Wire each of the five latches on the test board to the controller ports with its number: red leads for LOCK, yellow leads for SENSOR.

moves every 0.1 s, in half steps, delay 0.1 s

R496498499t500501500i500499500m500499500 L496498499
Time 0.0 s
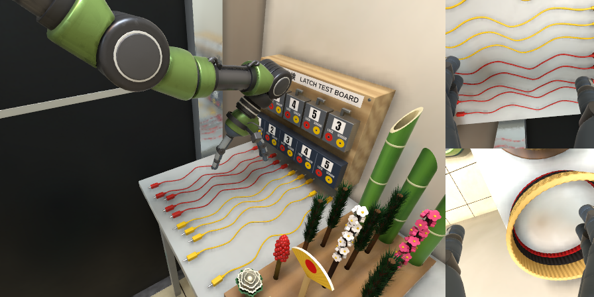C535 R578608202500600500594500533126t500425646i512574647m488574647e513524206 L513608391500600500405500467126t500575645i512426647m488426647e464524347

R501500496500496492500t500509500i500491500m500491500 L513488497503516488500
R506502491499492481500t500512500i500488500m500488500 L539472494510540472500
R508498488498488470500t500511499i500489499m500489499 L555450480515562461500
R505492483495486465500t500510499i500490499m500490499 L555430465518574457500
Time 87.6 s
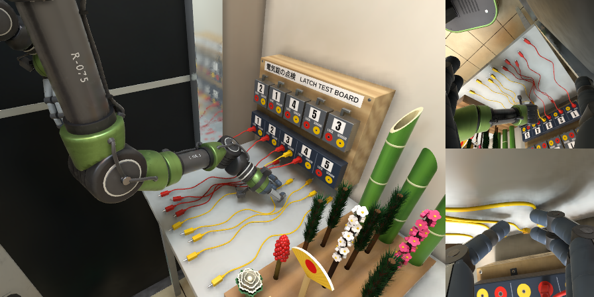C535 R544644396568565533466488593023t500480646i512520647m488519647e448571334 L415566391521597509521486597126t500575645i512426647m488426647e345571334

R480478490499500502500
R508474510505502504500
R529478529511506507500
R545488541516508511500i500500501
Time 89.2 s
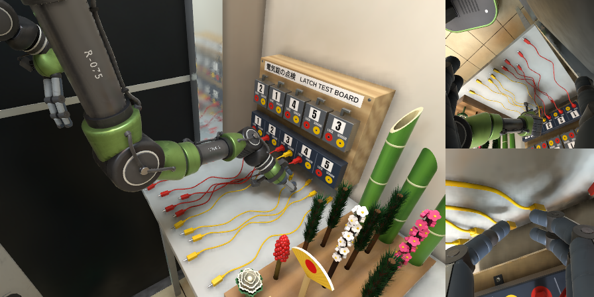C535 R557641407560566546458477588022t500480646i512519646m488518646e457571342 L415566392521597509521487597126t500575645i512426647m488426647e345571334

R510516480485464486500
R501514488
R487508488
R470504481
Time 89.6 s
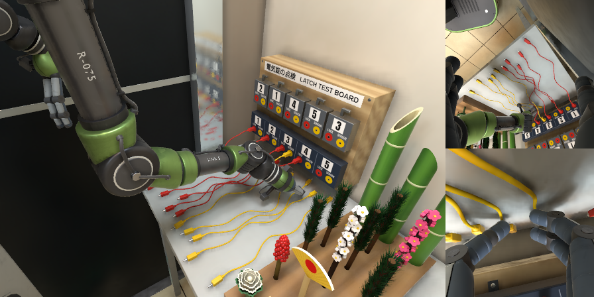C535 R559644404555566552439488579023t500480646i512519646m488519646e455571340 L415566391521597509521486597126t500575645i512426647m488426647e345571334

R456502471500500500500
R451502468
R454498471
R463494477
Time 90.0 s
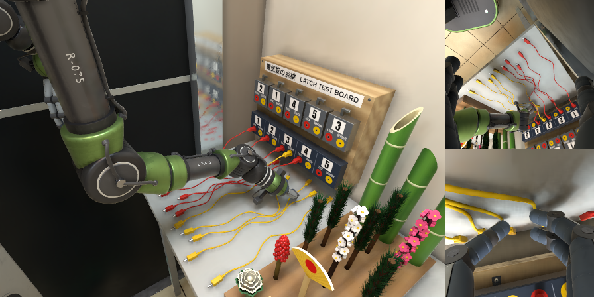C535 R553644400555565552439488578023t500480646i512519646m488519646e450571336 L415566391521597509521486597126t500575645i512426647m488426647e345571334

R478482490499500502500i500499501
R494472507503498505500
R510474530509496513500i500499500
R520484549514494518500
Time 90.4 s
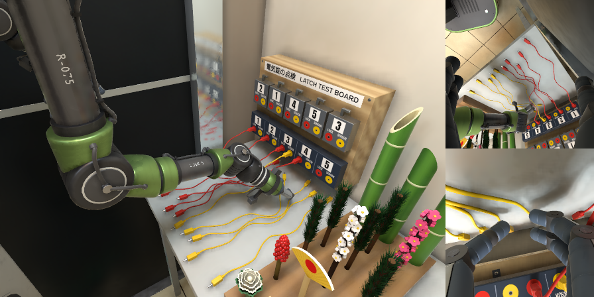C535 R549641399553566553439486578022t500480646i512519647m488519646e446571332 L415566391521597509521486597126t500575645i512426647m488426647e345571334

R527492561516492523500
R526496563516492523500i500501500
R519496543512494518500
R509496521m500500501
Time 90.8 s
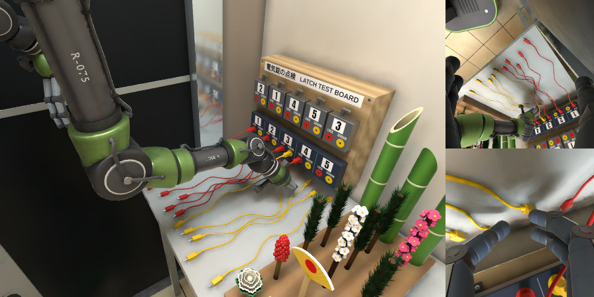C535 R554640410541567562439470573022t500480646i512519647m488519646e454571339 L415566391521597509521486597126t500575645i512426647m488426647e345571334

hold
hold
hold
hold
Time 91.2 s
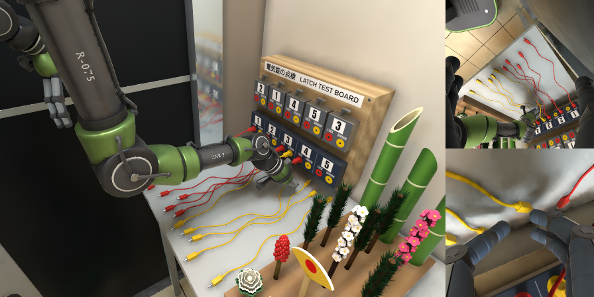C535 R554640411540567563439469573022t500480646i512519647m488519647e455571339 L415566391521597509521486597126t500575645i512426647m488426647e345571333

R504500478493498488500
R509502459486496475500
R510508449481496470500
R508512457485496473500
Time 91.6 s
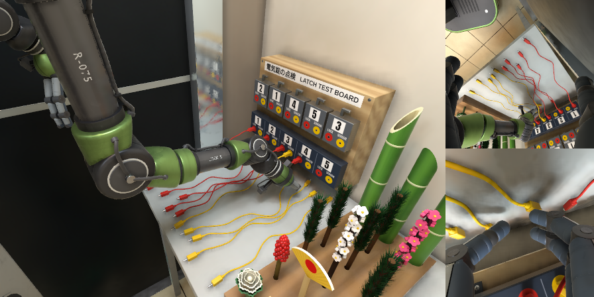C535 R555640407544567560435478573022t500480646i512519647m488519647e454571338 L415566391521597509521487597126t500575645i512426647m488426647e345571334

R504518472490496483500
R500522485
R496516491
R490510485
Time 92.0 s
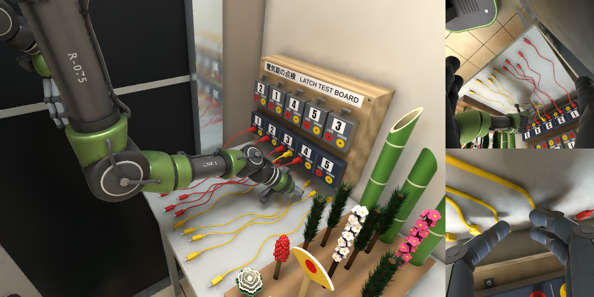C535 R556644402550566557432488572022t500480646i512519647m488519647e452571337 L415566391521597509521486597126t500575645i512426647m488426647e345571334

R481504472
R471502461i500499500
R468500458
R471496463
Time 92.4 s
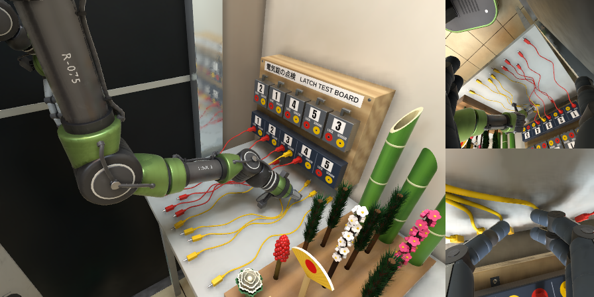C535 R554644398550565557432488572023t500480646i512521647m488519647e449571335 L415566391521597509521487597126t500575645i512426647m488426647e345571334

R481486478i500498499
R492474498501496504500i500497499
R501474527507488512500i500499500
R507484550511480522500
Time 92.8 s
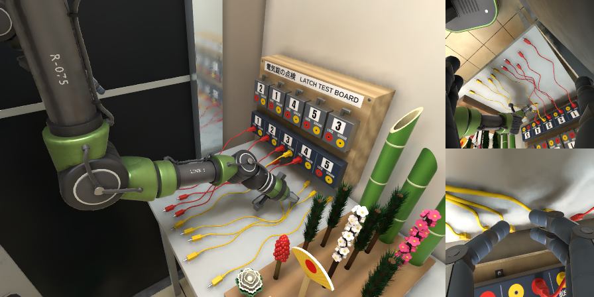C535 R551641395548566558431487572022t500480646i512518646m488519647e444571332 L415566391521597509521486597126t500575645i512426647m488426647e345571334

R509492565513474527500
R509496567512474526500
R506494547510482517500
hold
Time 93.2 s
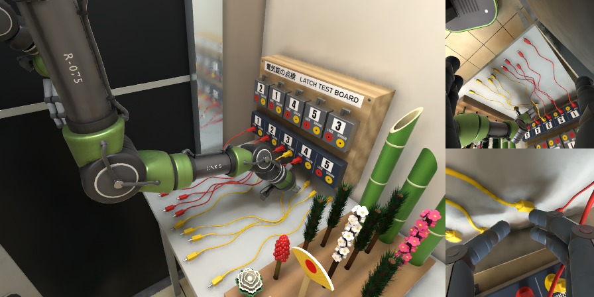C535 R552640407529567568425472560022t500480646i512519647m488519647e451571336 L415566391521597509521486597126t500575645i512426647m488426647e345571334

R497496503501496502500
hold
R497498497
hold
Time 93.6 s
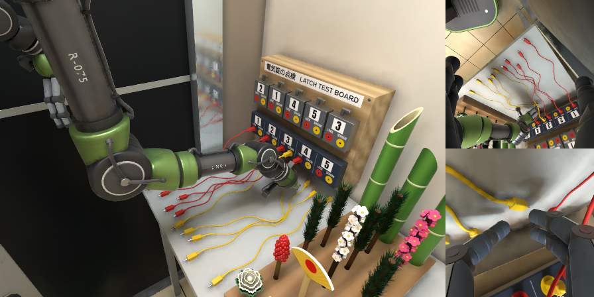C535 R552640408526567570424469557022t500480646i512519647m488519647e453571338 L415566391521597509521486597126t500575645i512426647m488426647e345571333

hold
hold
R499502498499478502500
R499504498501456502500t500501500i500499500m500499500
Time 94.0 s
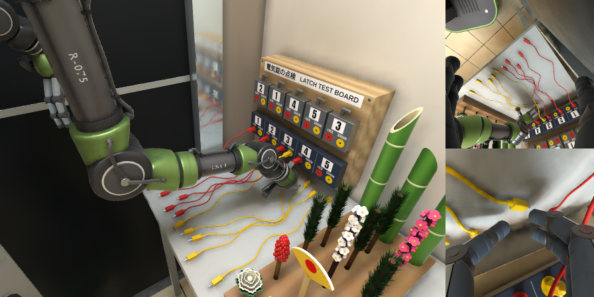C535 R552640408525567570424469557022t500480646i512519647m488519647e453571338 L415566391521597509521487597126t500575645i512426647m488426647e345571334

R501508498502452501500
R502512499502464499500
R500518500t500506498i500495499m500495499
R500518500t500504500i500496500m500496500
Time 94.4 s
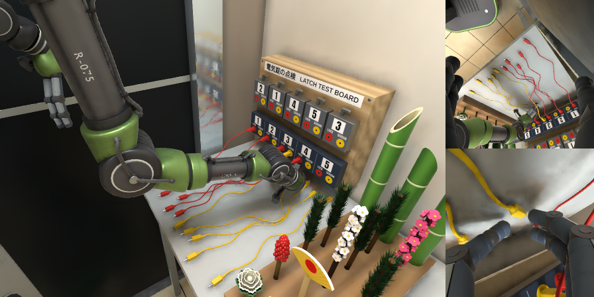C535 R552642408507567574412468536020t500481646i512518647m488518647e458571339 L415566391521597509521486597126t500575645i512426647m488426647e345571334

R496514499t500505500i500495500m500495500
R496508499t500504500i500496500m500495500
Rt500505500i500495500m500495500
Rt500504500i500495500m500495500
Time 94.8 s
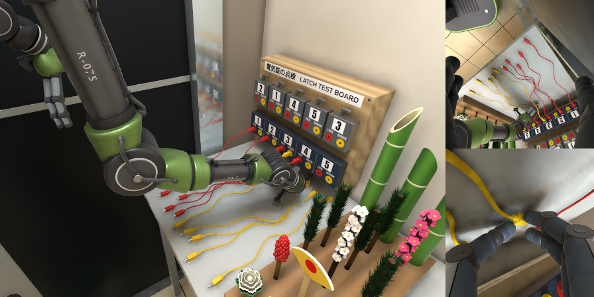C535 R552645409506567574412468535008t500487645i512513647m488512647e459571340 L415566391521597509521486597126t500575645i512426647m488426647e345571333

Rt500499500i500500499m500495500
Ri500500499m500494500
Rt500508497i500492497m500494497
Rt500521489i500481492m500485492
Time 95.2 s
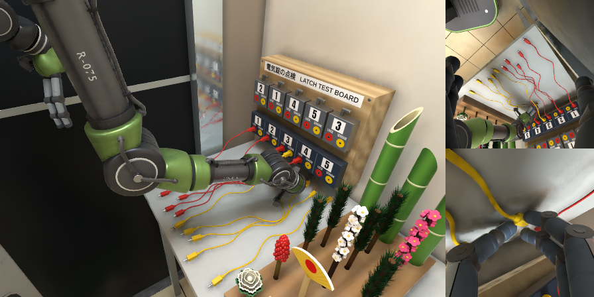C535 R552645409506567574412468535005t500488645i512513647m488506647e460571340 L415566391521597509521486597126t500575645i512426647m488426647e345571334

Rt500532480i500471486m500478486
Rt500531479i500468483m500480487
Rt500528482i500467482
R495492496500502500500t500526483i500465481m500484490
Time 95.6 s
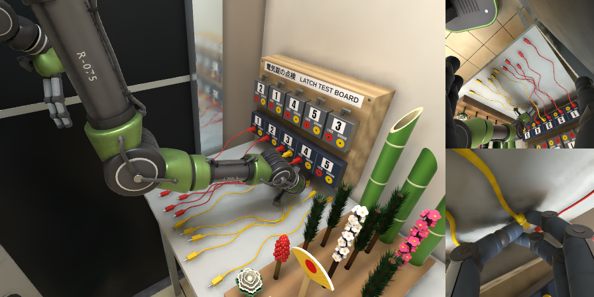C535 R552645409506567574412468535000t500495642i512514647m488498642e460571340 L415566391521597509521486597126t500575645i512426647m488426647e345571334

R490484491500508500500i500465480
R484476483500526500500t500523486i500467482m500487492
R480474476500546500500t500518491i500472486m500491495
R479472469500566500500t500513494i500476488m500495497
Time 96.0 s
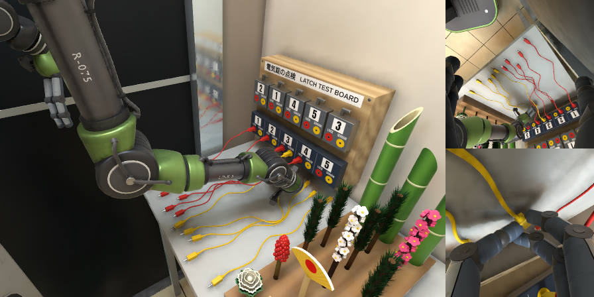C535 R550643407512567573416468543000t500495642i512514647m488498642e456571339 L415566391521597509521487597126t500575645i512426647m488426647e345571334

R480472468500578500500t500508497i500479491m500498499
R482472466501586498500t500510496
R485472465501588498500t500514493i500476489m500494497
R480466459501578498500t500518490i500474487m500490495
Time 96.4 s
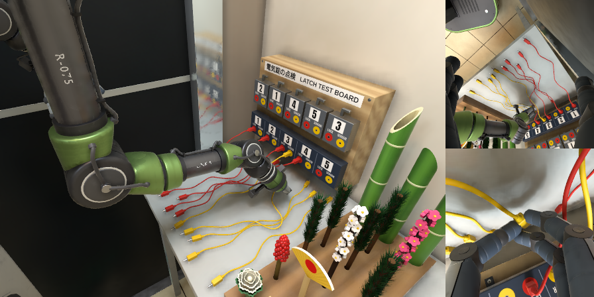C535 R547638400547567557449468580000t500493644i512513647m488499643e446571332 L415566391521597509521486597126t500575645i512426647m488426647e345571334

R473458455501564498500t500522487i500471485m500488493
R461446452501544498500t500524485i500469482m500486491
R452434449t500527483i500466480m500484490
R444428470t500527483
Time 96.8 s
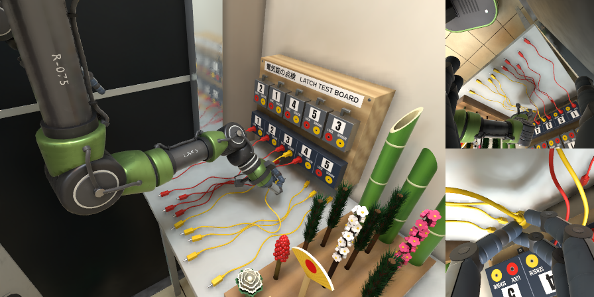C535 R543631393563567540475469591000t500494643i512513647m488497642e443571329 L415566391521597509521487597126t500575645i512426647m488426647e345571334

R441424505i500465479m500485490
R444430547t500526483
R445438578
R445456601501500502500
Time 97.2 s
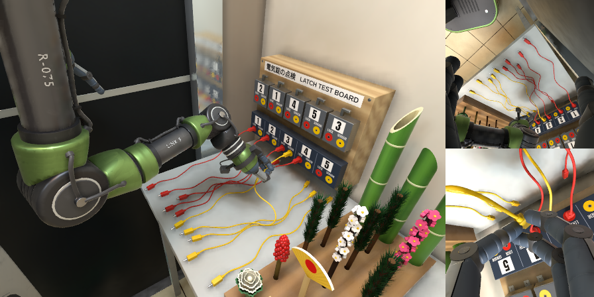C535 R533618395563567539476468592000t500494643i512513647m488496641e438569322 L415566391521597509521486597126t500575645i512426647m488426647e345571334

R444472613
R442484621503500503500
R441490623
R444492622
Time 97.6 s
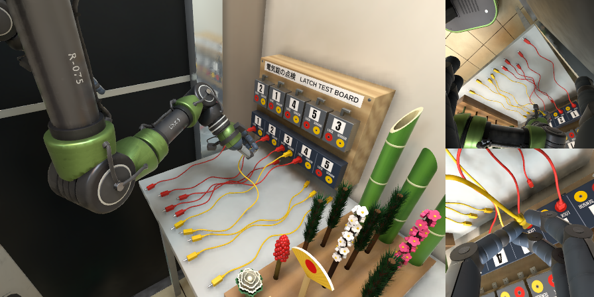C535 R523613415563567540477467592000t500495643i512513647m488496641e447571329 L415566391521597509521486597126t500575645i512426647m488426647e345571334

R449494617503498503500t500526484i500464478
R471504598t500525484
R496516574t500524486i500465480m500487492
R524530550t500521488i500467481m500489493
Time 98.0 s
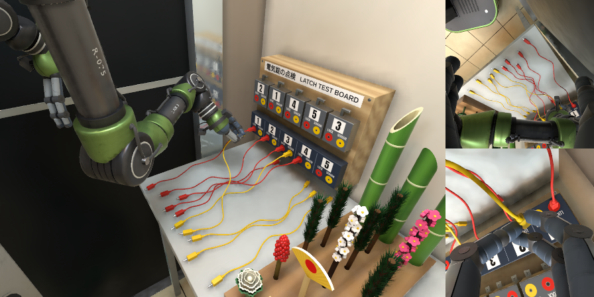C535 R515613434562567541477466591000t500494643i512513647m488496641e452571343 L415566392521597509521486597126t500575645i512426647m488426647e345571334

R539536538502500501500t500516492i500471484m500493496
R535530522t500511495i500475487m500496498
R520516512t500514494i500473486m500494497
Rt500517491i500472484m500492495
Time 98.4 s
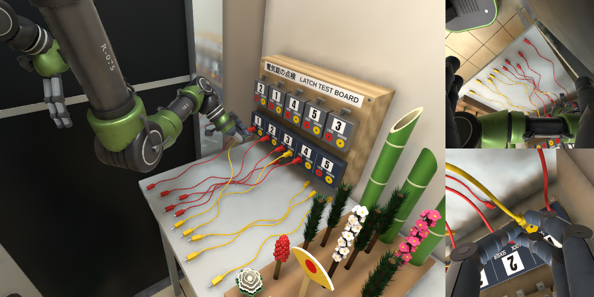C535 R521619441562567541477465591000t500493643i512513647m488497642e455570352 L415566391521597509521486597126t500575645i512426647m488426647e345571333

Rt500512495i500476488m500496498
Rt500509496i500478489m500498498
hold
R508496500499498502500
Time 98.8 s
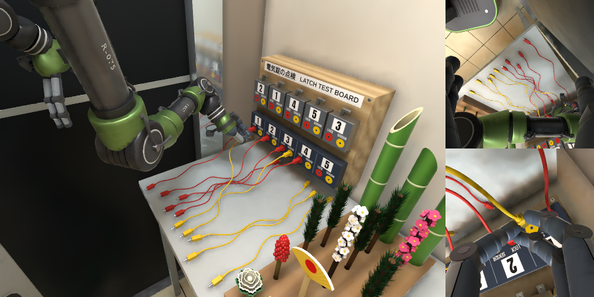C535 R521619441562567541477465591000t500492644i512512647m488498642e456569353 L415566391521597509521486597126t500575645i512426647m488426647e345571333

R519496505497498503500
R526494509497498503500
R528496510497498503500
R522496510
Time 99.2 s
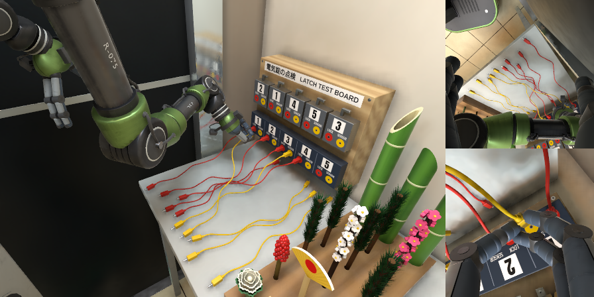C535 R525619443560568541477466591000t500492644i512512647m488498642e457569354 L415566391521597509521486597126t500575645i512426647m488426647e345571333

R517498507
R511496507
R509496505
R507496504
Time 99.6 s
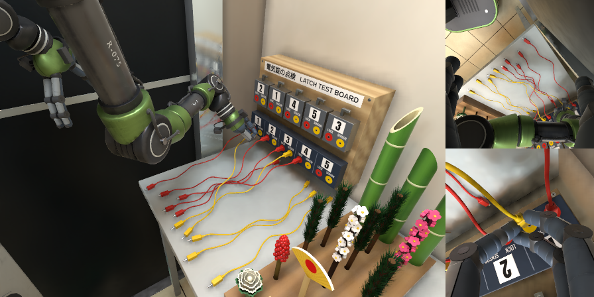C535 R528619445560569541476466591000t500492644i512512647m488498642e459568358 L415566391521597509521486597126t500575645i512426647m488426647e345571333

R506498502
R509500505
R514500508
R523500513
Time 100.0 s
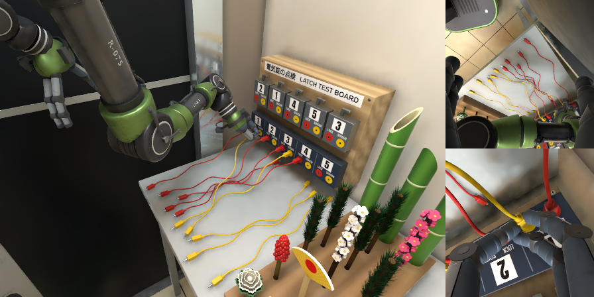C535 R529619445560569541476467591000t500492644i512512647m488498642e459568359 L415566391521597509521486597126t500575645i512426647m488426647e345571333

R532500519t500513495i500477488m500496498
R530500519t500517492i500474486m500493496
Rt500521489i500473485m500490495
R513498506t500525486i500470483m500489494
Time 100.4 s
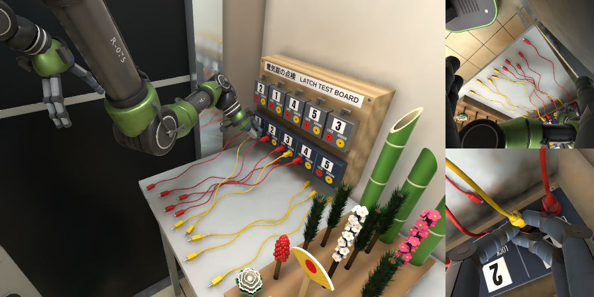C535 R533619448559570541476467591000t500491645i512511646m488496641e462567362 L414566391521597509521486597126t500575645i512426647m488426647e345571333

Rt500531479i500472486m500487492
Rt500532477i500471485m500486491
Rt500531478i500470484
Rt500530480i500468483
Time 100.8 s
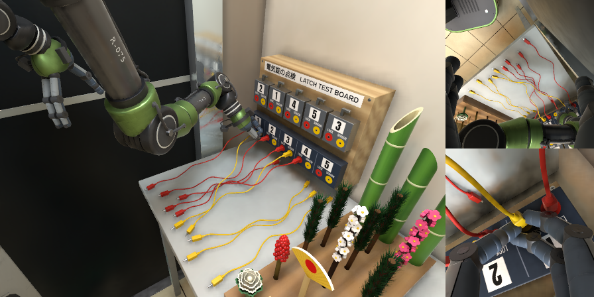C535 R533619448559570541476467591000t500494643i512512646m488494640e462566363 L414566391521597509521486597126t500575645i512426647m488426647e345571333

Rt500529480m500488492
hold
R508496502
R502494499t500527482i500469483
R501494498t500514493i500484494m500494497
R499494498t500499500i500499500m500499500
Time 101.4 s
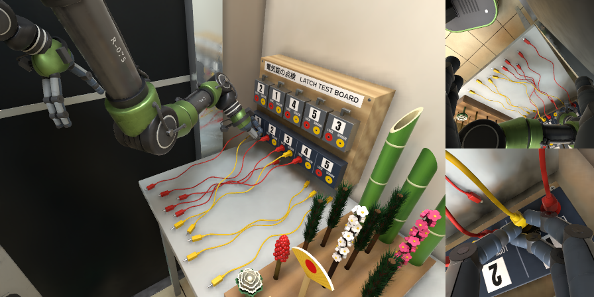C535 R533619448559570541476467591000t500494643i512512647m488494640e462567363 L414566391521597509521486597126t500575645i512426647m488426647e345571334

Rt500499500i500501500m500501500
Rt500498500i500503500m500503500
Rt500498499i500503499m500504500
R500496500t500495500i500505499m500514503
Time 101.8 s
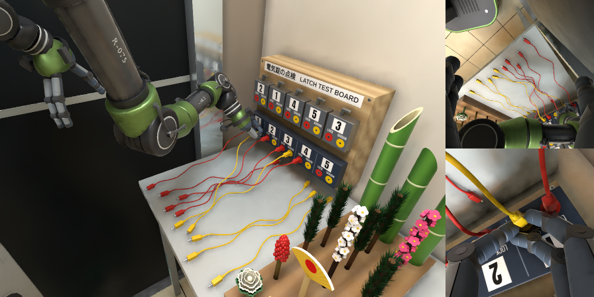C535 R533619448559569541476467591000t500490644i512515647m488495640e462567362 L415566391521597509521486597126t500575645i512426647m488426647e345571334

Rt500494501m500517505
Rt500493502i500502500m500519506
Ri500499500m500521507
Rt500497501m500523507
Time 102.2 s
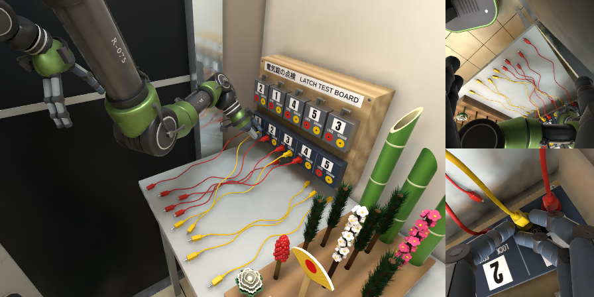C535 R533619447560569541477467591009t500485644i512519646m488502640e461567362 L415566391521597509521486597126t500575645i512426647m488426647e345571333

R498498501504500501500t500498501m500524508
R490498497508500500500t500498501m500525508
R485502494512500501500m500525507
R482504491514500502500m500524506
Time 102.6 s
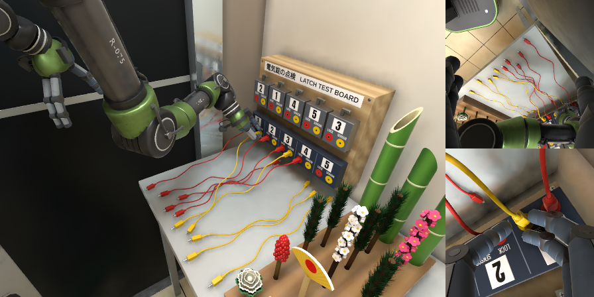C535 R531619447560568542477464591017t500482645i512518646m488514645e460568359 L415566391521597509521486597126t500575645i512426647m488426647e345571333

R486504492m500519504
hold
R494500498502500501500m500506501
Rm500501500
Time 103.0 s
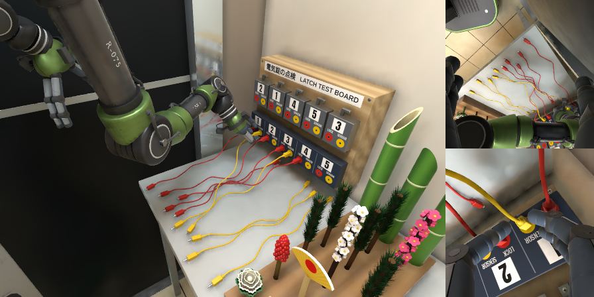C535 R529620446559567546477459589026t500481646i512518646m488531649e459568356 L415566391521597509521486597126t500575645i512426647m488426647e345571334

Rm500497500
Rm500494499
R499500496m500490498
R498500493500502500500t500501500m500493498
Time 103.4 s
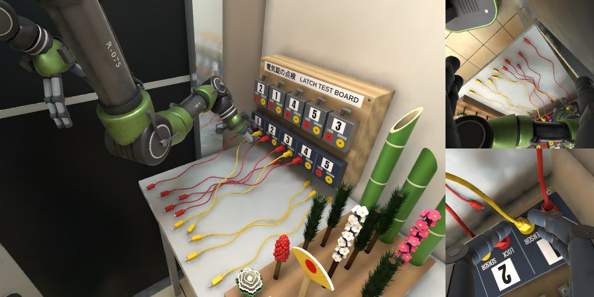C535 R529620446559567546478459588024t500481646i512518646m488528649e459568357 L415566391521597509521486597126t500575645i512426647m488426647e345571334

R496500493t500505500i500496500m500490498
R495500495m500492499
Rt500505500i500496500m500493499
R499502498t500505500i500496500m500494500
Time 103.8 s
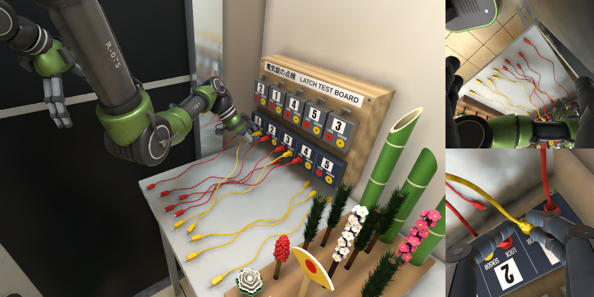C535 R529620445559567545478459589013t500486646i512515646m488517647e459569356 L415566391521597509521486597126t500575645i512426647m488426647e345571334

Rt500505500i500496500m500495500
Rt500505500i500496500m500499500
Rt500505500i500495500
Rt500500499i500495500m500500499
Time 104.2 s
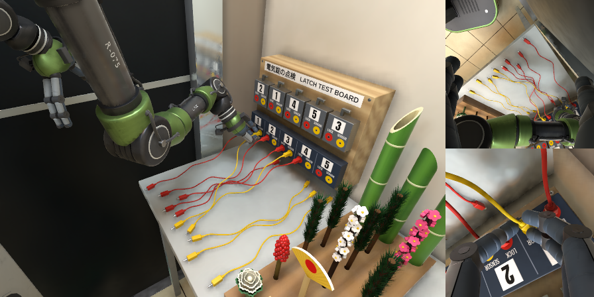C535 R529620445559566545478459589005t500491646i512511647m488515647e459569356 L415566391521597509521486597126t500575645i512426647m488426647e345571333

Rt500502499i500499500m500498499
Rt500506497i500496498m500494498
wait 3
R502500501t500505498
R505500504
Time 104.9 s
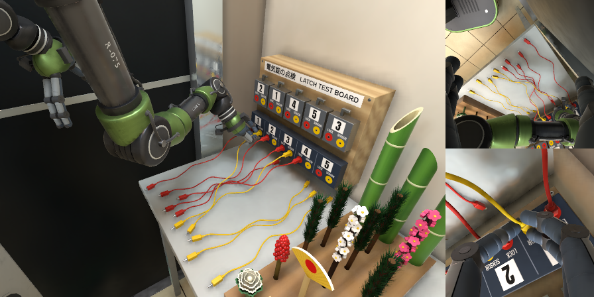C535 R529620445559566545478459589003t500493645i512509647m488515647e459569356 L415566391521597509521486597126t500575645i512426647m488426647e345571333

R511498507
R516498509
R522496512
R525496515
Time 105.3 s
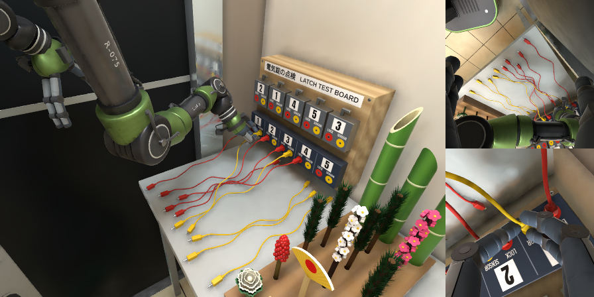C535 R529620445559567545478459589002t500492645i512509646m488514646e459568357 L414566391521597509521486597126t500575645i512426647m488426647e345571333

R527496516
R527496516
hold
hold
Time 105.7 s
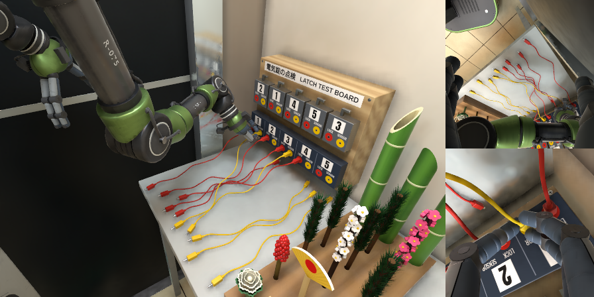C535 R530620446559568545478460589002t500491645i512508645m488513646e460568358 L414566391521597509521486597126t500575645i512426647m488426647e345571333

hold
R515498506
R504500501
R502500501t500503499i500501500m500499500
Rt500495500i500506500m500502500
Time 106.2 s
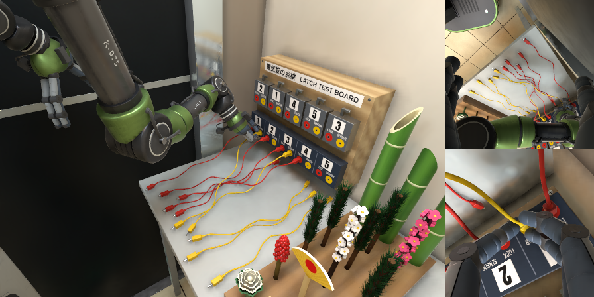C535 R530620446559567545478460589002t500491645i512508646m488513646e460568358 L414566391521597509521486597126t500575645i512426647m488426647e345571334

Rt500490501i500509501m500504501
R506498502t500490501i500509501m500504500
Rt500493501i500508502m500504501
Rt500497500i500503501m500502500
